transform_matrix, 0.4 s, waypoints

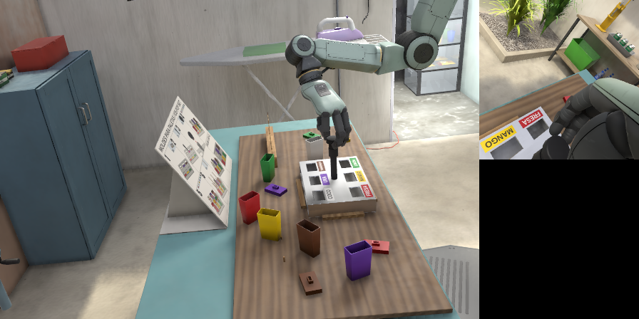R 399 330 184, 0 0 -100, -72 70 0, 39, tips 20 27 149, 31 85 150, 8 86 150, -14 48 80. Base. Camera 102 1487 724, 41 -80 -44, -91 -40 -12
matrix: -0.698 -0.716 -0.001 0.399 -0.716 0.698 -0.004 0.330 0.003 -0.002 -1.000 0.184; gripper: 0.039; thumb: 0.020 0.027 0.149; index: 0.031 0.085 0.150; middle: 0.008 0.086 0.150; ring: -0.014 0.048 0.080
base: 0.000 0.000 0.000

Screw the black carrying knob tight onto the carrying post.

matrix: -0.701 -0.713 -0.002 0.399 -0.713 0.701 -0.007 0.330 0.007 -0.003 -1.000 0.184; gripper: 0.017; thumb: 0.020 0.034 0.149; index: 0.030 0.079 0.150; middle: 0.008 0.079 0.150; ring: -0.014 0.049 0.079
